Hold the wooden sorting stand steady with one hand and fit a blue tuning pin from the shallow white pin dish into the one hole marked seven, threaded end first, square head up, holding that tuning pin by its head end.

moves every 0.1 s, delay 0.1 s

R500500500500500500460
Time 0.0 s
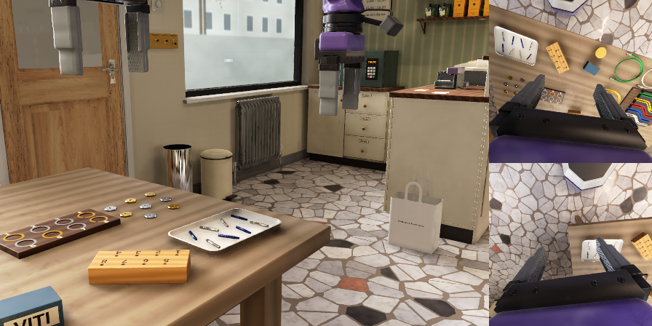C513 R543525456500600500446500416094e623449472 L459505396500600500447500415094e510431332

R498502499501496499460 L499502500500504500500
R495505499503490497460 L498507502501510500500
R491510499507479494461 L496514504501520500500
R486515498510468491500 L494522506502531499500
R481519497513459489500e451495494 L493527508502539499500
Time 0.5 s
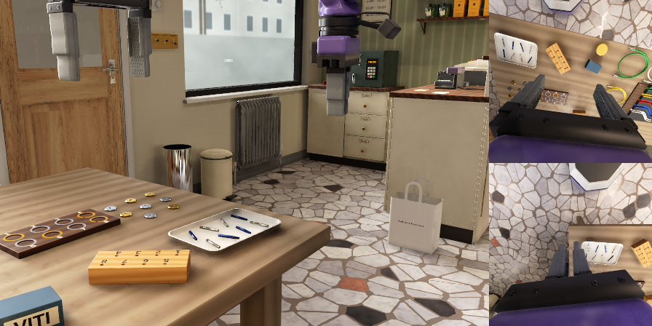C513 R542527456503600504458505410015e619447471 L458508396500600501437501423094e509432332

R478522497514454488500e448499493 L492530509503544499500
R477523497515452487500e448503493 L492531509503546499500
R476522498515452487500e450505491 L493531509503546499500
R476521498515452487500e453507490 L493530509503546499500
R475521497515452488500e457510490 L493531509504546499500
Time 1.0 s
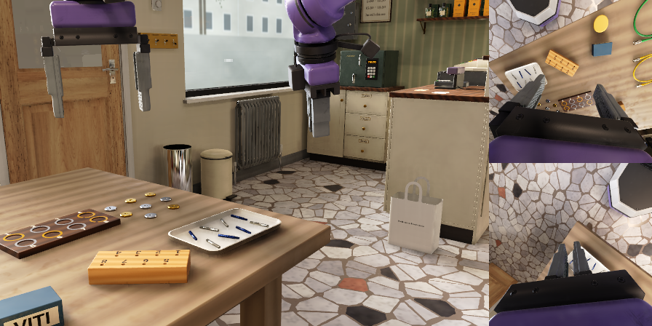C513 R533535455511595528519525405015e600447469 L455519400503600503404504471094e500440331

R475522497515452488500e461512491 L492531509504546500500
R474522497515452488500e464514491 L492531509504546500500
R473521496515452488500e467516492 L492531509503546500500
R473521496516451487500e470518493 L493531509503546499500
R472521496516451487500e474520495 L493531508503546499500
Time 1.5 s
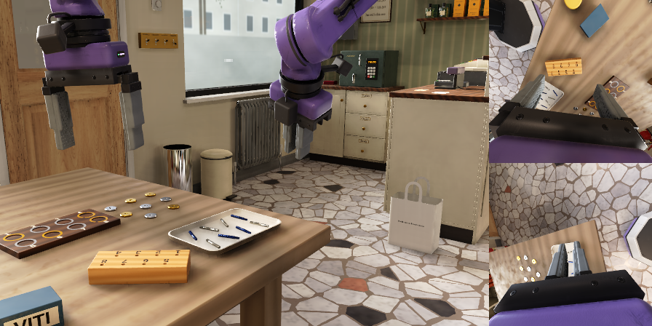C513 R523543454501586550575532442015e584451465 L452531403506600505405505532094e492451332

R472522496516451487500e477521496 L493532508503546499500
R471522495515452488500e481521498 L493532508503546500500
R471523494515452488500e484522499 L493533508503546500500
R471525493515452488500e487522501 L493534508504546500500
R472527492515452488500e489523502 L492536508504546499500
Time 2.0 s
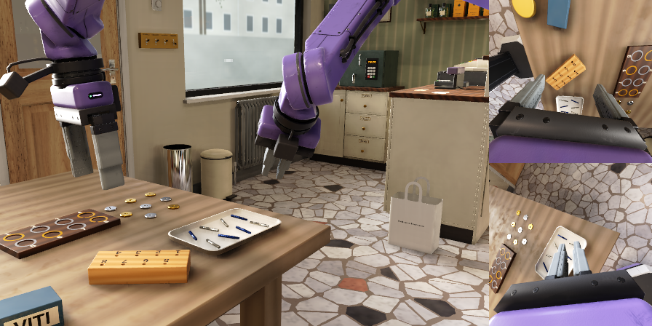C513 R512552452479577561597522506015e575459463 L449543406510599503442504581094e487465336

R473533492514454488500e489525502 L493540508503545499500
R475540493513457489500e488527500 L493545507503542500500
R481543494510466492500e487528498 L495545506502532500500
R489540497507479495500e489525498 L497540504502520500500
R496530498 L499528502
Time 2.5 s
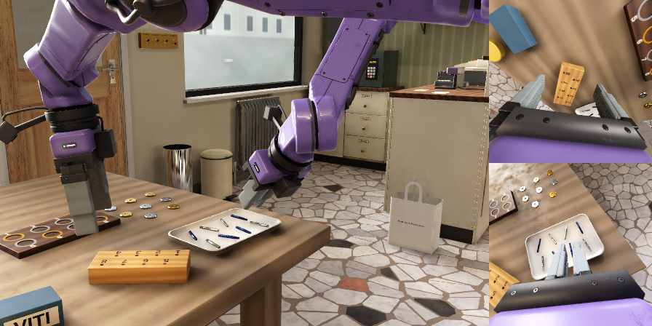C513 R502566449457571556580502560015e569469463 L447559409513599500493501600094e488481343

hold
R501508500 L500506500
hold
hold
hold
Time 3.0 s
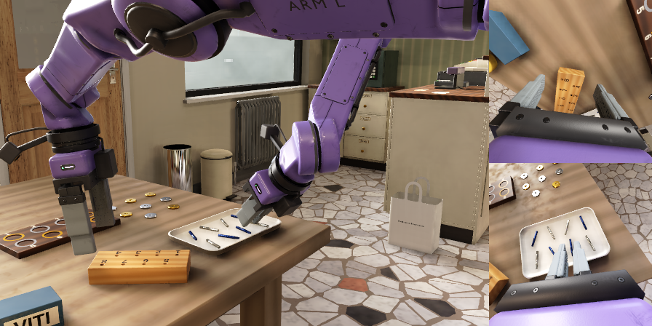C513 R502572449455571555577500564015e567474462 L447565409513599501498500600094e489487345

hold
R500501500
R500503500500499500500
R500506500
R499507500
R499508500
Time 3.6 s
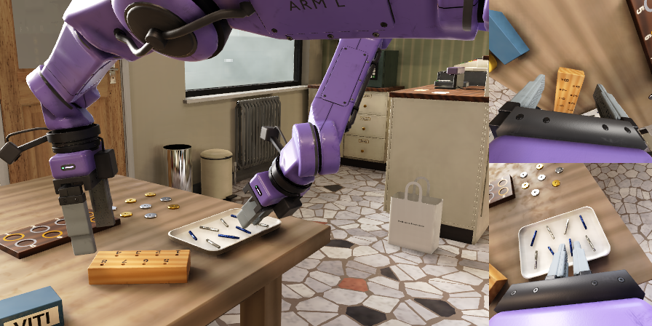C513 R502573449455571554576500564015e567474462 L447565409512599501498500600094e489487345

R500508500
R500507500
R501506500
R500504500
R500504500
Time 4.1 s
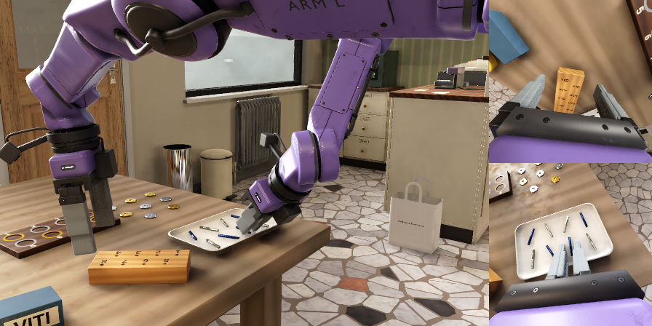C513 R502576449454571554576500565015e566476462 L447565409512599501497500600094e489487345

hold
hold
R500500500
hold
hold
hold
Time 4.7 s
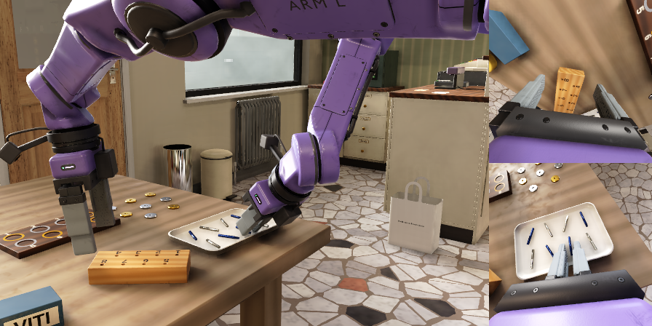C513 R502576449454570554576500565015e566476462 L447565409512599501497500600094e489487345

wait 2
R500500500500500500497
hold
R500500500500500500497
hold
R500500500500500500497
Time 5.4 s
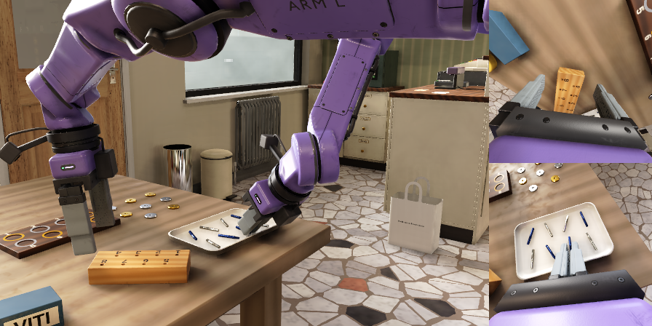C513 R502576449454571554576500565008e566476462 L447565409512599501497500600094e489487345

hold
R500497500 L500502500
R500488500 L500508500
R499478498498502501500 L501515500
R496467494493506503500 L502524500
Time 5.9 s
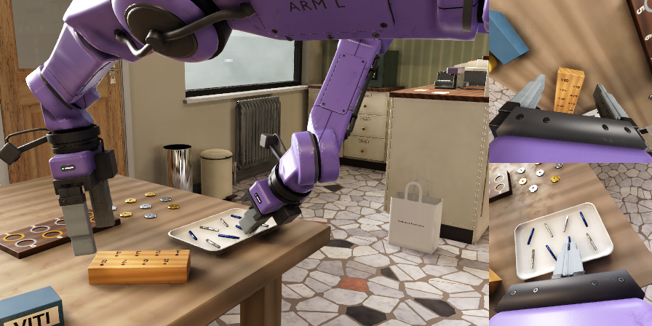C513 R502575449454571554576500565003e566476462 L447565409513599501497500600094e489487345

R493465489488511505500e511481505 L502527500
R488470484482517507500e508489504 L502526500
R486480481479521509500 L500520500500500500481
R483488479476523510500 L500512500
R483493478475524510500 L500506500500500500482
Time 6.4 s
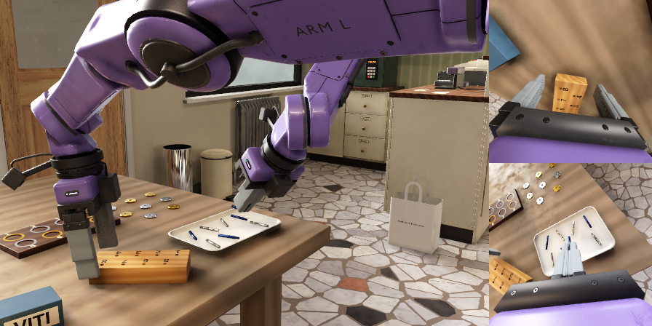C513 R499564445457576549585515551003e569470463 L447574409513599501497500600082e491494347

R483495477475525511500
R483496477475525511500e498510501 L500501500500500501460
R482497476475524511500 L500500500500500500460
R482498477475524511500 L500500500500500500490
R482498477475524511500 L500500500500500500490
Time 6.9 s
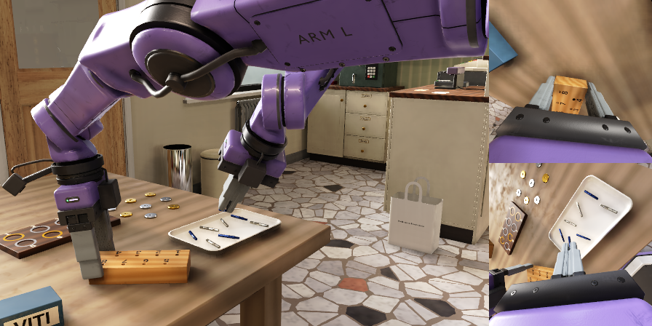C513 R492562436460584536591538513003e568472463 L447576409513599501497500600059e491495348

R482498477475524510500 L500500500500500500490
R481498477475524510500
R481498477475524511500e498514501
R481498477475524511500e499516502
R481498477475524511500
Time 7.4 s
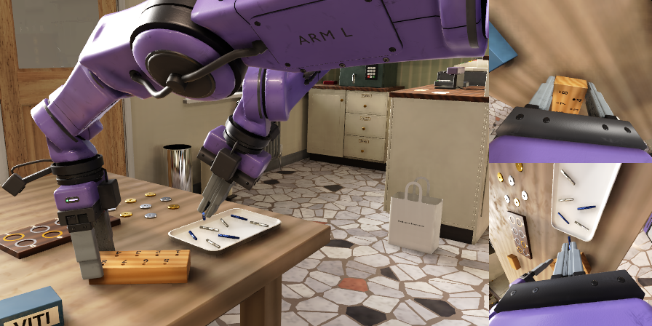C513 R485561428457588521582548469003e567476463 L447576409513599501498500600059e491495348

R481498477475524511500
R480497477475524511500
R480497477475524511500
R480497478475524511500e496517498
R480498478475524511500e497521499
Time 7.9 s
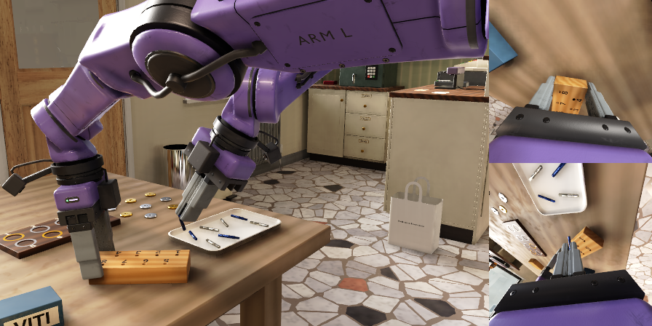C513 R477561419449585508558542430003e566481463 L447576409513599501498500600059e491495348

R480498478475524511500
R479498478475524511500
R478499479475524511500
R477500479475524511500
R476503481477522510500
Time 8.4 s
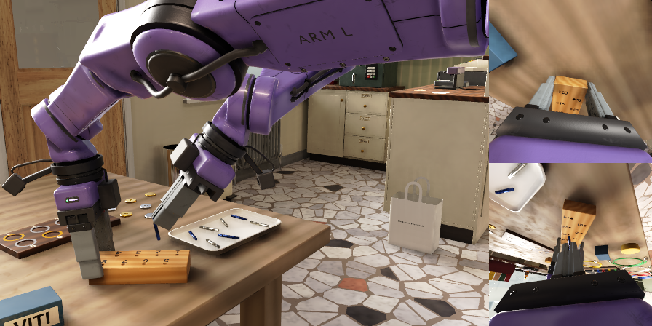C513 R469560410438578499527520406003e564489461 L447576409513599501498500600059e491495348

R476510485483516508500
R478514491490510505500
R484515495
R489511498
hold
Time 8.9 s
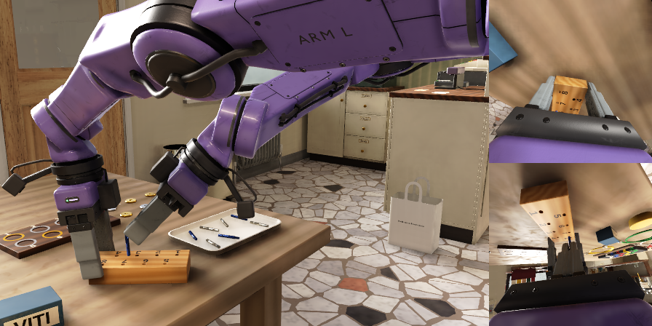C513 R460563405430571497505500400003e561498456 L447576409513599501498500600059e491495348

hold
hold
hold
R500501500500500501497
R500502500499500503500
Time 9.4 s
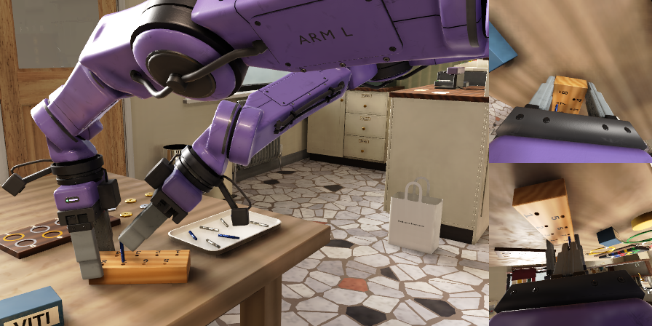C513 R459565405430571497505500400003e560499455 L447576409513599501498500600059e491495348

R500503500499500504500
R500504500499500504505
R500504500
R500503500
R500503500
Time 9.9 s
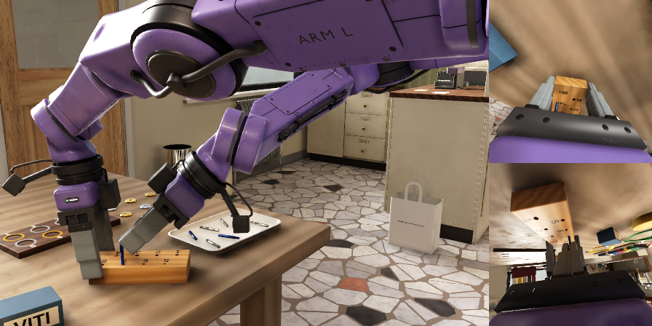C513 R459566405427568496505500400002e561501456 L447576409513599501498500600059e491495348

R500503500
R500504500e501505500
R500505500e500505499
R500506500e501507499
R500506500
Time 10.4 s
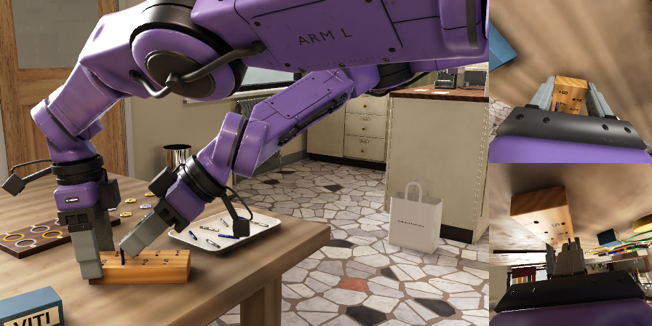C513 R459568405427568496505500400002e561502456 L447576409513599501498500600059e491495348

R500506500
R500506500
R500506500
hold
hold
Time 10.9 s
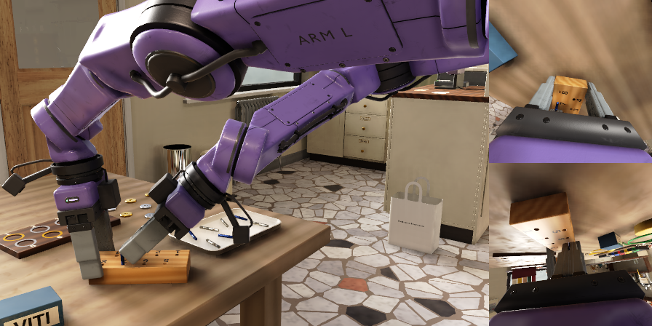C513 R459570405427568496505499400002e561504455 L447576409513599501498500600059e491495348

hold
hold
R500500500500500500521
hold
hold
hold
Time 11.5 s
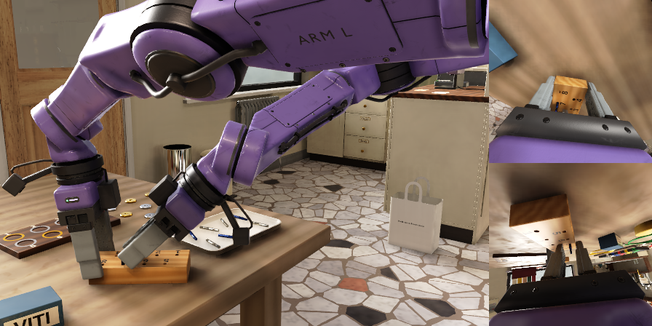C513 R459570405427568496505500400023e561504455 L447576409513599501498500600059e491495348

R502498500 L500500500500500500535
R505492500
R509485501
R514475501
R517468501 L501497500
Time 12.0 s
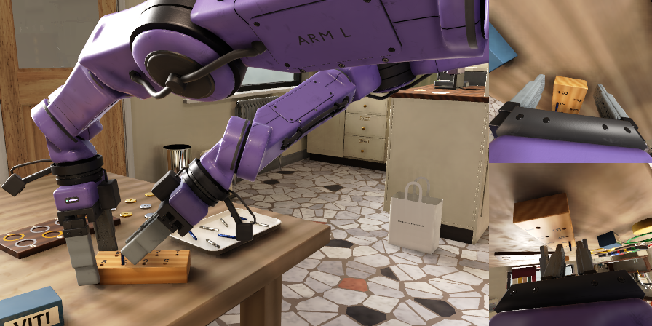C513 R460568405427568496504499400023e562503456 L447576409513599501498500600094e491495348

R517463501 L500489500
R517462501 L499478500
R516461501 L497466499
R515463500e510482512 L498457499
R513468500 L497452499
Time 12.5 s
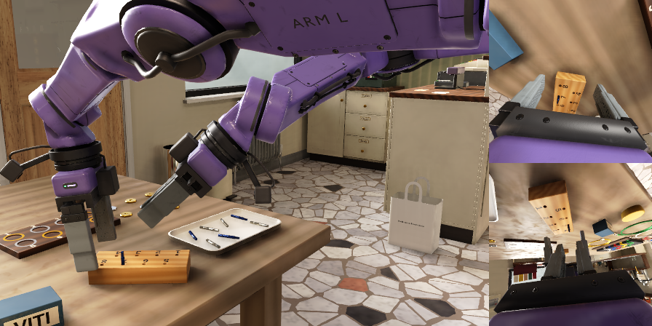C513 R467554405426568496505500400023e566495462 L447569410512599501498500600094e490491347

R510477500 L498452499
L498460500
R502494501 L498470500
L499483500
hold
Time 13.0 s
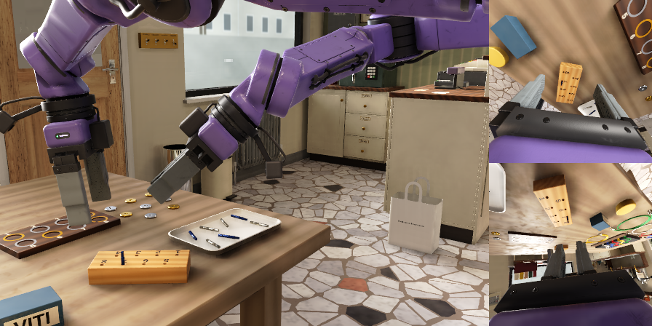C513 R470547405427568496505500400023e568491465 L446554409512599501498500600094e488480344

hold
hold
hold
hold
hold
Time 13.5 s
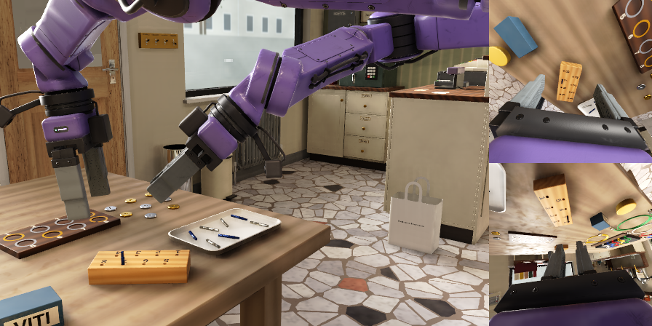C513 R470547406427568496505500400023e569491465 L446552409513599501498500600094e488479344

hold
hold
hold
hold
hold
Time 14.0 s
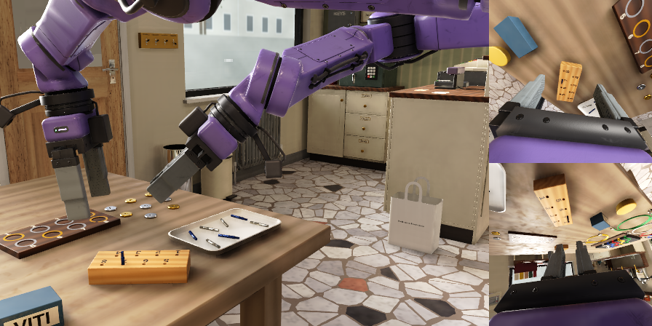C513 R470547406427568496505500400023e569491465 L446552409513599501498500600094e488480344

done
